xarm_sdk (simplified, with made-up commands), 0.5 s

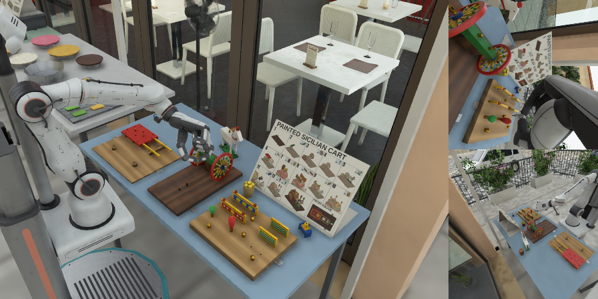R 424 -197 197, -27 -68 -68, 94 -34 -3, 0, tips 24 51 154, 26 79 157, 9 64 90, -15 60 80, -31 59 73. Base. Camera -170 -1114 1048, 50 64 -59, 80 -59 3
arm.set_servo_cartesian([423.9, -197.0, 197.3, -177.8, 47.2, 71.5])
arm.set_gripper_position(0)
arm.move_thumb(24.1, 50.8, 154.2)
arm.move_index(25.9, 78.8, 157.0)
arm.move_middle(9.2, 63.7, 90.1)
arm.move_ring(-14.7, 60.4, 80.3)
arm.move_little(-31.4, 59.1, 72.9)
base.move(0.0, 0.0, 0.0)

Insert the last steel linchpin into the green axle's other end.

arm.set_servo_cartesian([451.4, -76.8, 196.1, -176.1, 46.2, 86.7])
arm.move_thumb(24.5, 55.1, 153.2)
arm.move_index(26.7, 74.9, 155.3)
arm.move_middle(9.2, 63.5, 90.7)
arm.move_ring(-15.0, 60.7, 79.9)
arm.move_little(-30.3, 58.6, 73.5)
